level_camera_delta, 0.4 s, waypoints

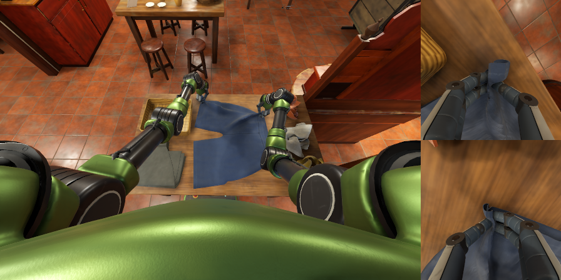R 337 789 549, 1 100 -1, 50 -1 -86, 0, tips 0 -5 145, 12 11 146, -12 11 146. L -52 789 659, -1 100 0, 70 1 71, 0, tips 0 7 144, 12 -7 146, -12 -6 146. Base. Head 0 66. Camera 1608, 0 91 41, 100 0 0

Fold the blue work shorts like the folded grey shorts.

R500470489501500501500t500532477i500474487m500475487 L500444479500505499500t500468479i500526485m500524487 B500500500 E501500
